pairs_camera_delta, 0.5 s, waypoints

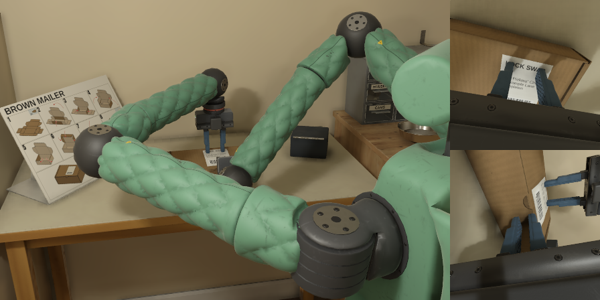R -8 67 1495, -15 -7 99, -7 -99 -8, 13. L -31 -5 1610, 2 92 39, 99 -8 14, 36. Camera 698, -2 -92 -38

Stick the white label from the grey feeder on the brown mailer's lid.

R: position x=+0 y=+0 z=+1 rotation rx=-0.1 ry=+0.0 rz=+0.0 | L: position x=+9 y=+27 z=-50 rotation rx=-0.2 ry=+0.1 rz=-0.1 grip=+1
